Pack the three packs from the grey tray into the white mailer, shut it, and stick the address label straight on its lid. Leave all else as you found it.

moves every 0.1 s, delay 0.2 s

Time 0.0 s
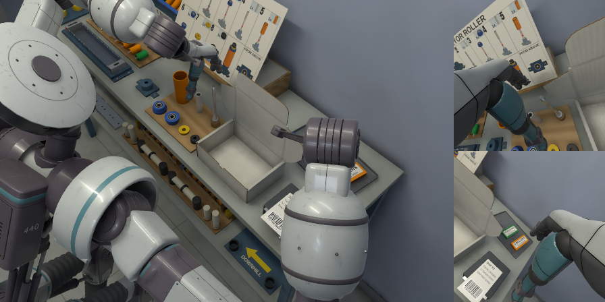C552 R551692382499600500556501583119t521486652i530630654m506630655e523712277 L478715479500600500444500417119t522514652i530370654m506370654e372664527

hold
R500498500 L500498500e502506502
R499492499e505500506 L500492499e506514504
R499485499e508498509 L500485499e508516505
R500479500e508491510 L500479500e508512503
R500474500e508484509 L500474500e507506502
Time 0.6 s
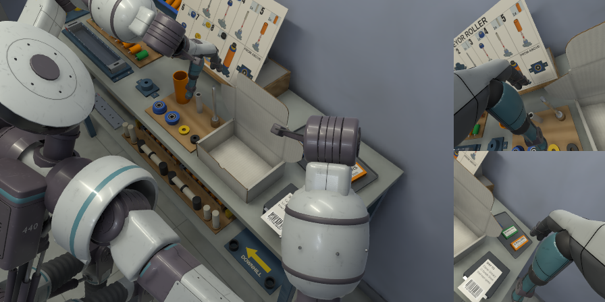C552 R550688382499600500556500583119t521486652i530630654m506630655e525712279 L477711479501600500445500417119t522514652i530370654m506370654e374669529

R500473500e507483508 L499473499e508503500
R500475499500500500500e505482506 L500475499501500500500e507500499
R500479500e503483504 L501480500e504496499
R500479500e503483503 L500480500500500500500e504495498
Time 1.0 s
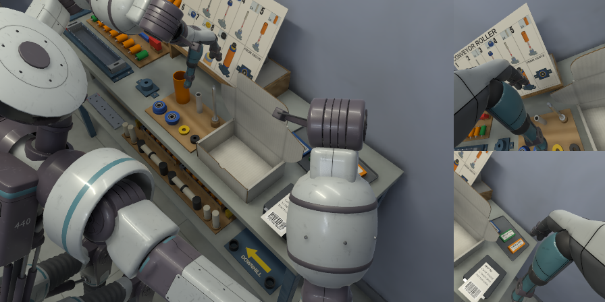C552 R550677381499600500556500583119t521486652i530630654m506630655e528705282 L477700479501600500445501417119t522514652i530370654m506370654e377670529

R500481500e502484503 L500481500e503495498
R500481500e502484503 L500481500e504495498
R500479500e502482503 L500479500e504494498
R500479500e502482503 L500479500e505495497
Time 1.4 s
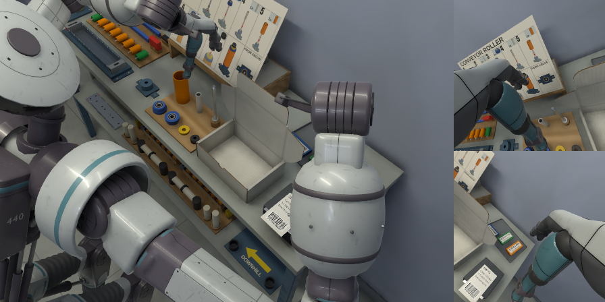C552 R550670381499600500556500583119t521486652i530630654m506630655e529699283 L477693479501600500445501417119t522514652i530370654m506370654e378668528

R500479500e502482504 L500480500e506497497
R500480501e502483504 L500481500e506499496
R501484501e501486503 L501486501e505502496
R501491501e501493504 L501493501e506508497
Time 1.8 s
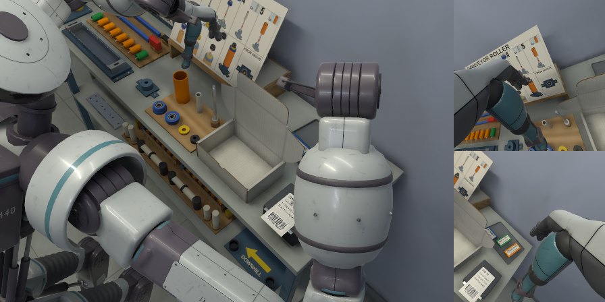C552 R550660382499600500555500583119t521486652i530630654m506630655e530691285 L477683479501600500445501417119t522514652i530370654m506370654e380666527

R501498501e502500504 L501499500499500501500e505509498
hold
hold
R499499499
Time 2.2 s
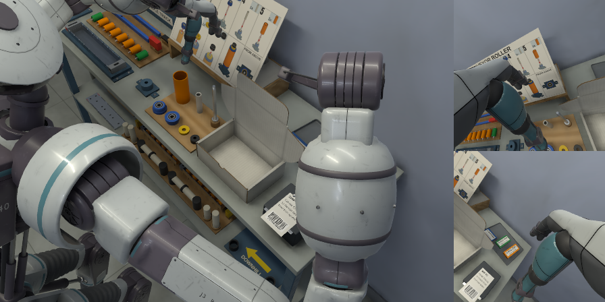C552 R551658382499600500555500583119t521486652i530630654m506630655e531688287 L478681479500600499445499417119t522514652i530370654m506370654e382669526

L499499500
hold
B499497500
B498492499
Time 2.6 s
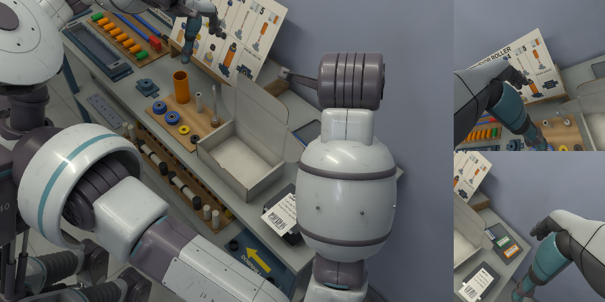C552 R550657382499600500555500583119t521486652i530630654m506630655e531688287 L477681479500600499445500417119t522514652i530370654m506370654e382669526

B497488499
B496484498
B495480498
B494476498
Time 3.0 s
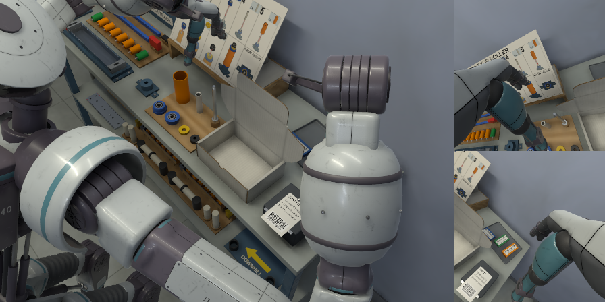C552 R553657379499600500556500583119t521486652i530630654m506630655e532688284 L480681477500600499444499417119t522514652i530370654m506370654e384669524

B493473498
B492470497
B491467497
B491465497
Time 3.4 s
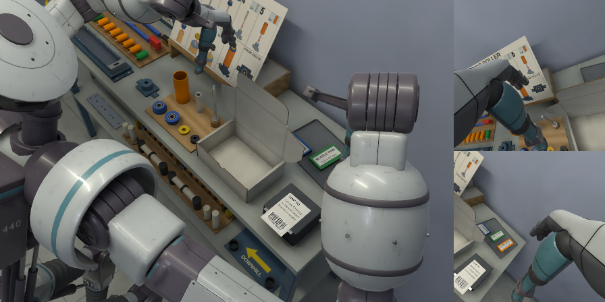C552 R560657370499600500556500583119t521486652i530630654m506630655e539688276 L488681468500600499444499417119t522514652i530370654m506370654e392669516

B491463496
B491462496
B490462496
B490462497
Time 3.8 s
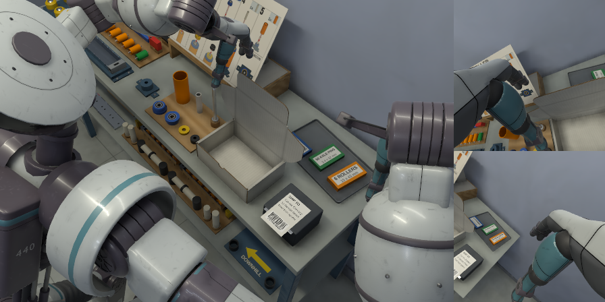C552 R571657356499600500557500582119t521486652i530630654m506630655e548688263 L500681455500600499443500418119t522514652i530370654m506370654e404669504

B490462496
B490463496
B491464497
B492466497
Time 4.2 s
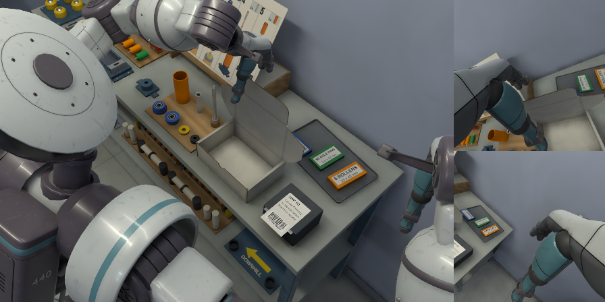C552 R583657339499600500558500581119t521486652i530630654m506630655e560688244 L513681439500600499442500419119t522514652i530370654m506370654e420669488

B492468497
B492471497
B493475498
B495478498
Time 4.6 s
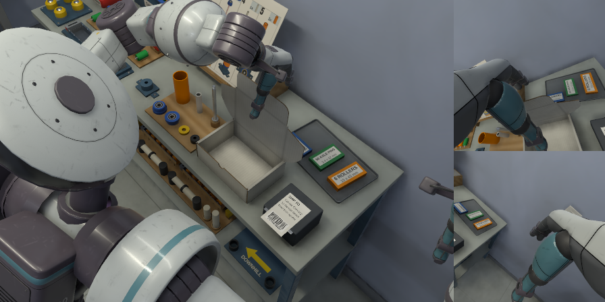C552 R593658327499600500559500581119t521486652i530630654m506630655e569688232 L524681427500600499441499419119t522514652i530370654m506370654e430669477

B496482498
B496486499
B497490499
hold
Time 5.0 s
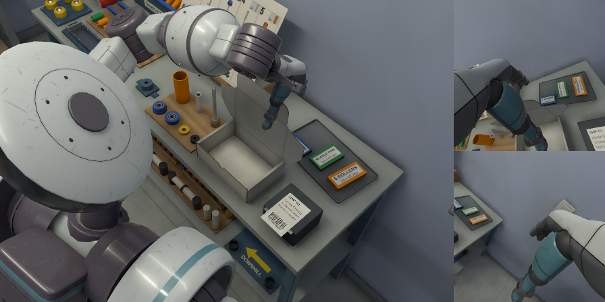C552 R598658319499600500559500581119t521486652i530630654m506630655e574688225 L530681420500600500441500419119t522514652i530370654m506370654e436669471

hold
hold
hold
hold
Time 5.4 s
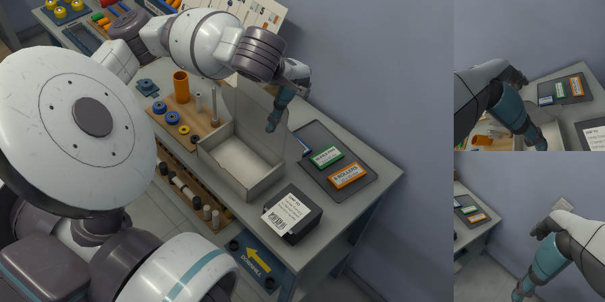C552 R598657318499600500559500581119t521486652i530630654m506630655e574688224 L530681419500600500441500419119t522514652i530370654m506370654e437669470

hold
R500513500500497500500t500501500i500499500m500499500 L495499503501503500500t500499500i500501500m500501500e488491504
R498526502500494500500t500504501i500496501m500495500 L488498508502506500500t500496501i500504501m500505500e474479508
R496540504500492500500t500508501i500492501m500492500 L480497514503508501500t500492501i500507501m500508500e460470511
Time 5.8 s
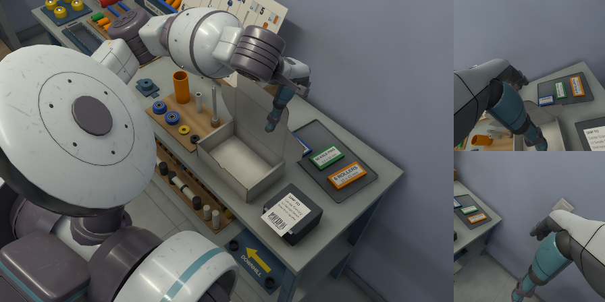C552 R599659318499600500558500581119t521487652i530629654m506630655e574690224 L530681419500600500439500420119t522513652i530371654m506370654e436667470

R496549504500490500500t500510501i500490501m500490500 L475496516503511501500t500490501i500510501m500510500e449466511
R496555504500488500500t500511500i500490500m500489500 L471496518504513501500t500489500i500511500m500511500e442474511
R496556504500488500500t500511500i500490500m500489500 L470496519504513501500t500490500i500510500m500511500e446490509
R496555505500488500500t500511500i500490500m500489500 L470496520504513501500t499490500i500510500m500511500e449503508
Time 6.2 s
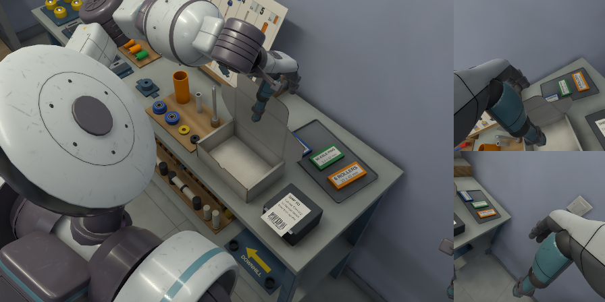C552 R597676320499600500548500588104t522496653i530619655m506621654e570702222 L521680425499600505430503429104t522504653i530380655m506379654e422657474

R497556506500488500500t500511500i500490500m500489500 L470497521504514501500t500489500i500510500m500511500e451508505
R496555508500488500500t500511500i500489500m500489500 L470496520504514501500t500488500i500511500m500511500e451509503
R496554511500487500500t500511500i500490500m500489500 L470496519504514501500t500489500i500510500m500511500e450508501
R496553517500486500500t500504500i500499500m500499500 L471498520504513501500t500490500i500511500m500511500e451509499
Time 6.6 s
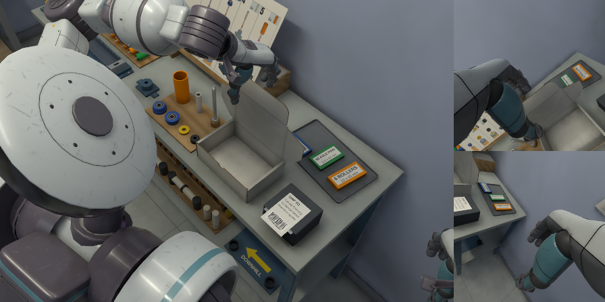C552 R596700322500600500531500595077t522509653i530606655m506607654e560720221 L509678434499599512417506445077t521491653i530394655m506393654e400656477

R496550525500486500500t501515499i500491499m500495499 L473499520504513501500t500491500i500511500m500511500e455516498
R497543533500485500500t500499500i500498500m500498500 L476499520504514501500t500491500i500511500m500511500e460517496
R497538540500485500500t500501500i500497500m500496500 L477501520504514501500t500491500i500506500m500505500
R497531546500485500500t499496500 L478502519504513501500t500497500i500505500m500505500
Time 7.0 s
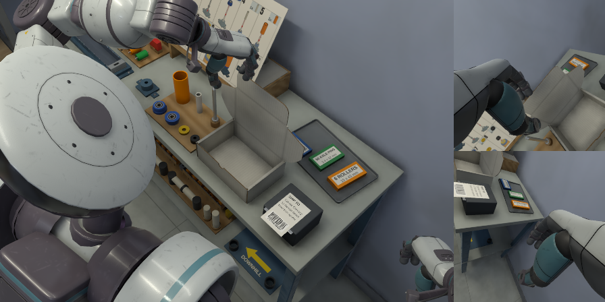C552 R593724332499600500508500600055t522523653i530596654m506599654e554728221 L495677443501598520406508466048t521478653i530409655m506409655e375663476

R497523550501486500500e531478518 L479501519504513501500t500497500
R498515549501487500500e533475521 L481503519504513501500t500501500m500501500
R499509547501489499500e535466522 L483505518503512501500t500492499i500506499m500502500
R499504542501491499500e532460519 L486505516503510501500t500499500i500500499m500501500
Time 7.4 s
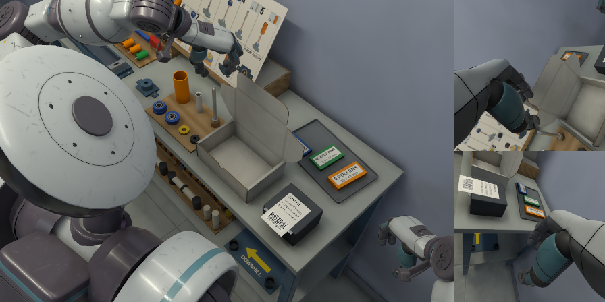C552 R592735350499600499489501599058t521519653i530597655m506597654e563722225 L487678450504597525402508483039t521473653i530413655m506413654e363666474

R500502533501493500500e524473518 L489505514502508501500t500497500i500501500
R501499527502495500500e516495523 L492503511502506500500t500501500i500497500
R501500526502496500500e510519531 L493504510502506500500
R500499529501495500500e506537540 L493504511502507500500i500499500
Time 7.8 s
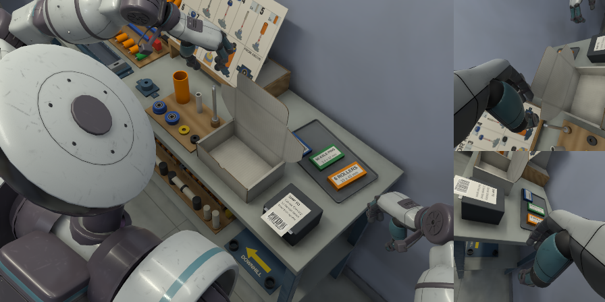C552 R592737368500600499475501597058t521519653i530597655m506597654e578708237 L481680458506596529400507499035t521470653i530415654m506414654e350669469

R499499536500493500500e505545554 L492506514503508501500
R499500541500492500500e507537558 L492508516503510501500
R499500547500491500500e509524560 L492510519504511501500
R498500552500490500500 L492512520504513500500
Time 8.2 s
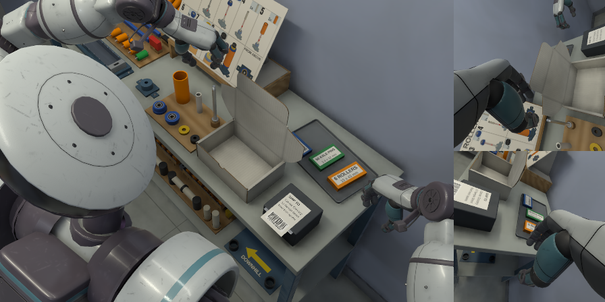C552 R591737380499600500467500594058t521519653i530597655m506597654e579720252 L478681462509594532401506509036t521470653i530414654m506414654e346671468

R497501555500490499500 L492512521504513500500
R495506556500490499500 L491514522504513501500
R492513552501492500500 L492512521504513501500
R488522545501496500500 L493511518504512501500
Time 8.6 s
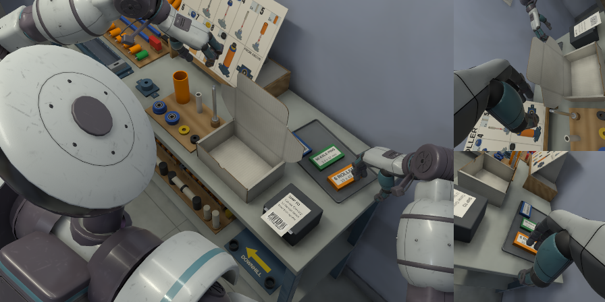C552 R590738402499600499454500589058t521519653i530597655m506597654e583729279 L475686471514593535404504528036t521470653i530414654m506414654e339674465

R487524533 L494508514503509501500
R489520521 L496505509503506500500
R494512510 L498502505502504500500
R497506503 L499501502
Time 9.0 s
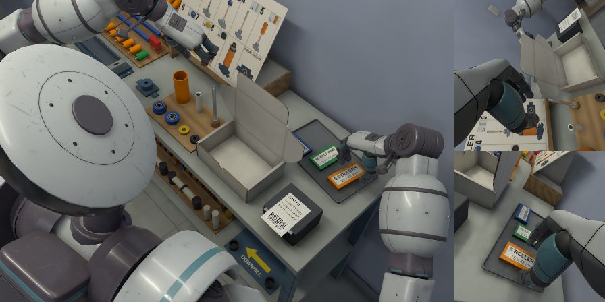C552 R585747421499600499449500586058t521519653i530597655m506597654e581734300 L472691479519591538410501544036t521470653i530414654m506414654e336676462

hold
hold
hold
R500505500
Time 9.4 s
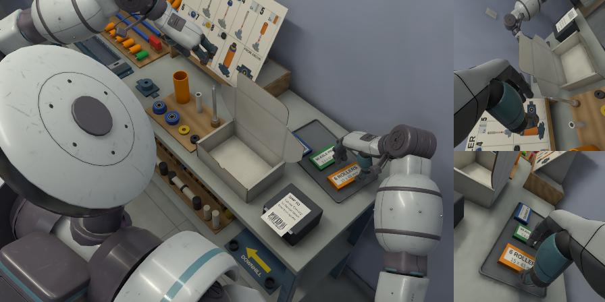C552 R584749422499600500449500586058t521519653i530597655m506597654e580735300 L472691479520590538411500545036t521470653i530414654m506414654e336676462

R501511500
R501514499
R501513499
R501513500
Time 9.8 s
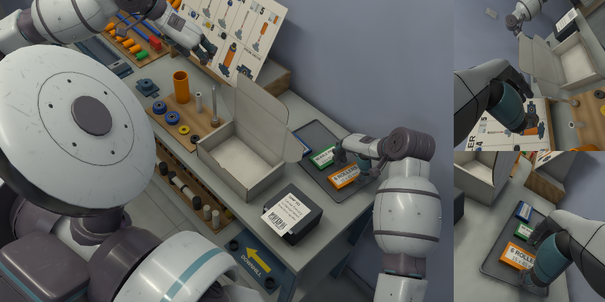C552 R584752422499600500449500586058t521519653i530597655m506597654e579737299 L472691479519590538411500545036t521470653i530414654m506414654e336676462

R501512500
hold
R500502500
hold
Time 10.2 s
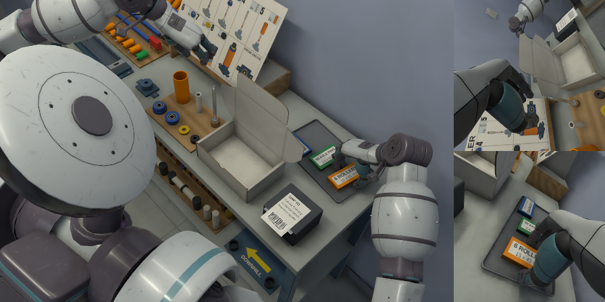C552 R585757421499600500449500586058t521519653i530597655m506597654e578738298 L472691479519590538411500545036t521470653i530414654m506414654e336676462

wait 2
R500501500
R500503500
R500504500
R500504500
R500505500
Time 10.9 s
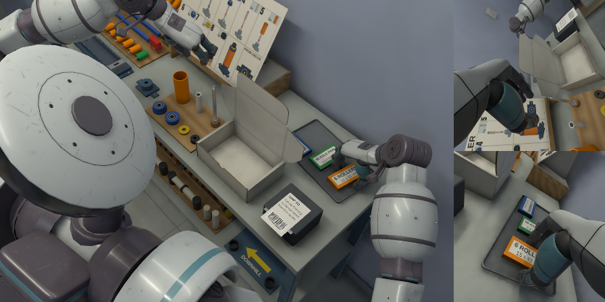C552 R585758421499600500449500586058t521519653i530597655m506597654e578738298 L472691479519590538411500545036t521470653i530414654m506414654e336676462

R500500500
hold
hold
hold
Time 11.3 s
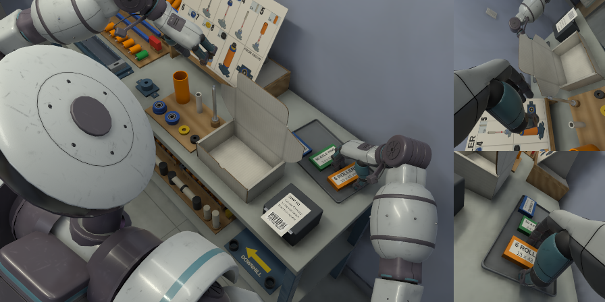C552 R584758422499600500449499586058t521519653i530597655m506597654e578739298 L472691479519590538411500545036t521470653i530414654m506414654e336676462

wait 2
Rt500503500i500497500m500498500
Rt500506500i500494500m500494500
Rt500509500i500491500m500491500
Rt500510500i500495500m500494500
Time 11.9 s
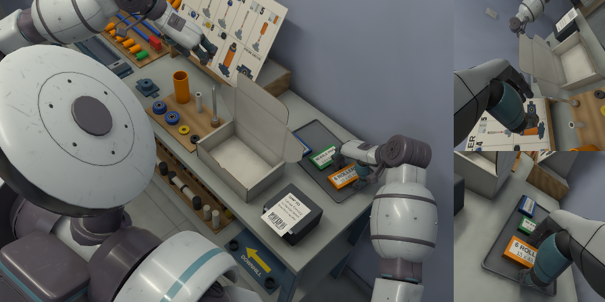C552 R584758422499600500449499586054t521521653i530595655m506595654e578739298 L472691479519590538411500545036t521470653i530414654m506414654e336676462

Rt500499500i500499500m500501500
Rt500502499i500498499m500500499
Rt501505499i500495499m500498499
Rt501509499i500494499m500497499
hold
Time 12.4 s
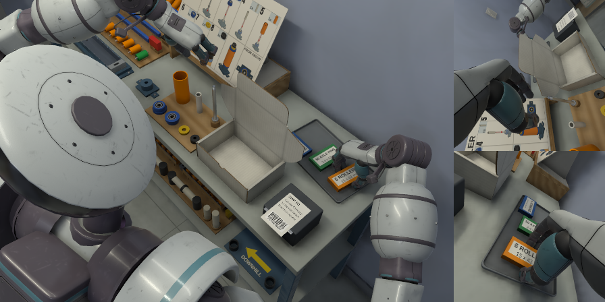C552 R585758422499600500449499586047t521524653i530591654m506591654e578739298 L472691479519590538411500545036t521470653i530414654m506414654e336676462

Rt501509499i500493499m500497500
Rm500496500
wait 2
R500488500
R499475500
R498462499
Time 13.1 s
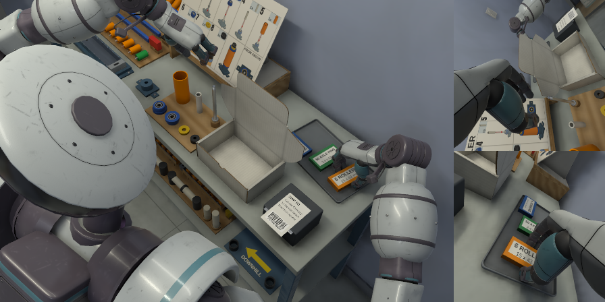C552 R584758421499600500449500586046t521525653i530590654m506591655e578739298 L472691479519590538411500545036t521470653i530414654m506414654e336676462

R496456497499499500500
R496449496
R494447495500499500500
R492446493
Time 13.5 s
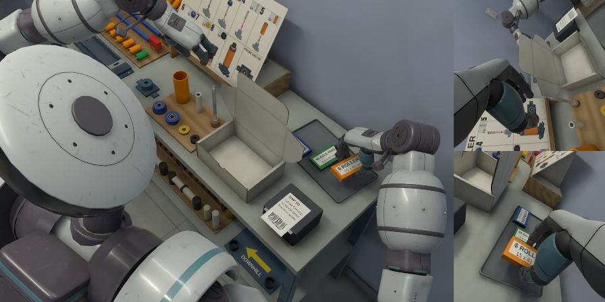C552 R584741421500600500448500586046t522525653i530590654m506590655e581733300 L472691479519590538411500545036t521470653i530414654m506414654e336676462

R488447490500499500500
R483450485
R477455480499498500500
R470462476
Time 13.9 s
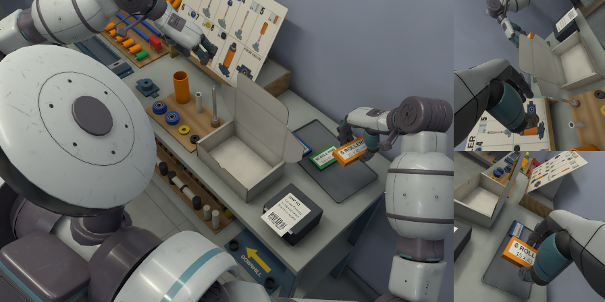C552 R579718417500600500447500585046t522525653i530590654m506590655e586725304 L472691479519590538411500545036t521470653i530414654m506414654e336676462

R464470475500499501500
R457479477500499501500
R451487481499498501500
R447494487
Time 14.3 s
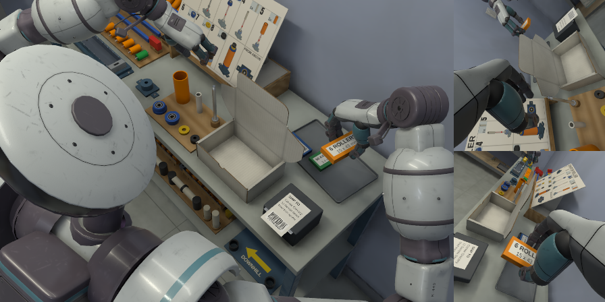C552 R563702406501600500446500584046t522525653i530590654m506590655e589720302 L472691479519590538411500545036t521470653i530414654m506414654e336676462

R445499492500499501500
R445503497500499501500
R445507502
R448511511500499501500
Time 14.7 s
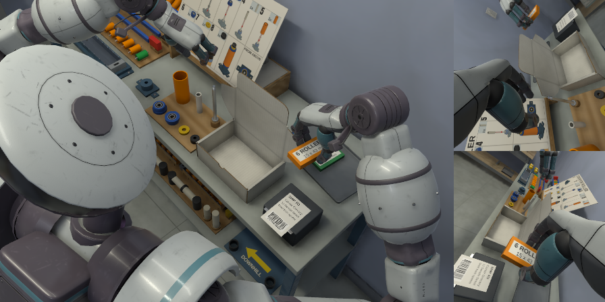C552 R543700402501600500444501583046t522525653i530590654m506590655e588720303 L472691479519590538411500545036t521470653i530414654m506414654e336676462

R451515520t499509499i500494499m500497499
R458518530500499501500
R464521536
R470524539500499501500e480517537
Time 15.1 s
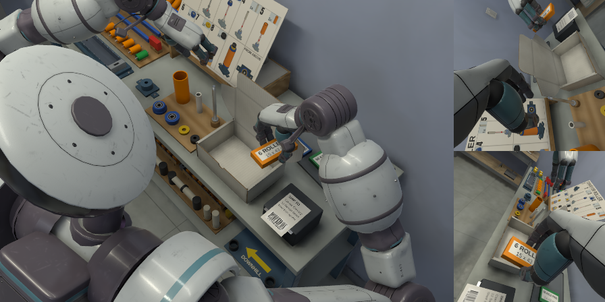C552 R522705407501600500443501582046t521525653i530590654m506590655e585724315 L472691479519590538411500545036t521470653i530414654m506414654e336676462

R474528540
R480535536
R485541530
R492547519
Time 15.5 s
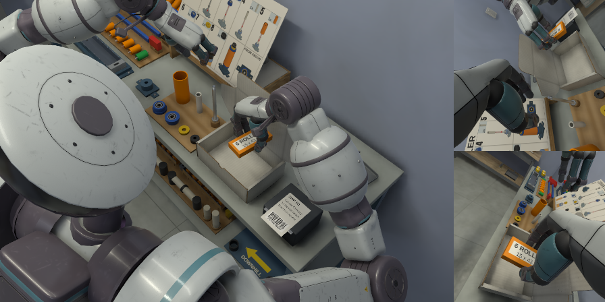C552 R509716424500600498442501582046t520525653i530590654m506591654e577731331 L472691479519590538411500545036t521470653i530414654m506414654e336676462

R499548509
R503540503
R503528501
R502514500t502509498
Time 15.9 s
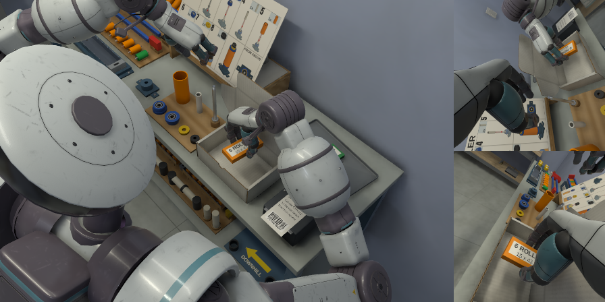C552 R506735431500600499443501582046t520525653i530590654m506591654e571740330 L472691479519590538411500545036t521470653i530414654m506414654e336676462

hold
R500500500
hold
R500501500
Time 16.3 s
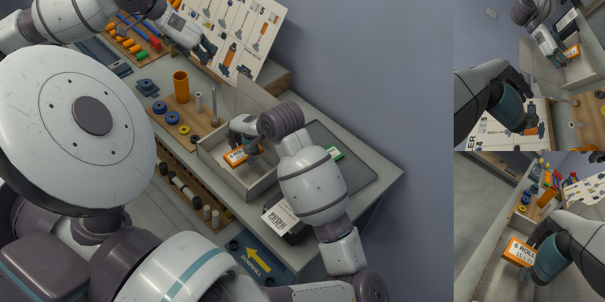C552 R506741431500600499443500582046t521525653i530590654m506591654e570743326 L472691479519590538411500545036t521470653i530414654m506414654e336676462

R500509500
R500519500
R500528501
R501531502
R501526501
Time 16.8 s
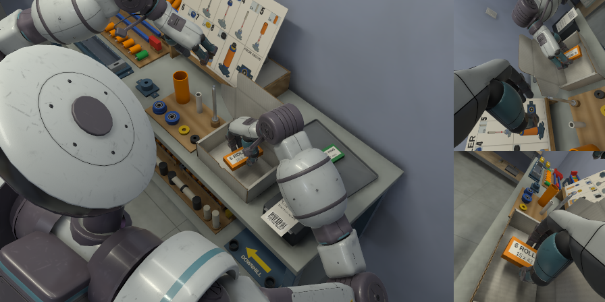C552 R506745431500600499443501582046t521525653i530590654m506591654e569745324 L472691479519590538411500545036t521470653i530414654m506414654e336676462

R501519501501499499500
R500514500
R500511500500500500500
R500506500
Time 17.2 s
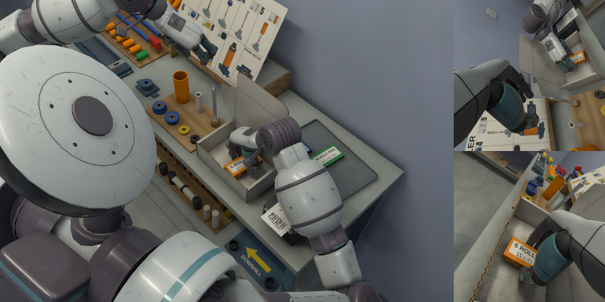C552 R507756432500600500442500582046t521525653i530590654m506591654e567749320 L472691479519590538411500545036t521470653i530414654m506414654e336676462

hold
hold
R500500500500500500500
hold
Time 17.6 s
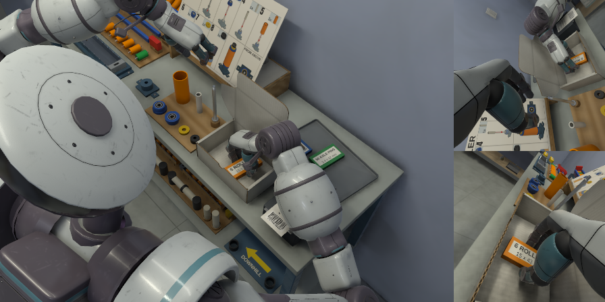C552 R507758432500600500442500582046t521524653i530590654m506590654e566750318 L472691479519590538411500545036t521470653i530414654m506414654e336676462

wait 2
Rt500506500i500497500m500498500
Rt500501500i500499500m500499500
Rt500499500i500501500m500501500
hold
Rt500499500i500501500m500502500
Ri500502500
Rt500496500i500505500m500504500
Rt500493500i500509500m500507500
Rt500495500i500509500m500506500
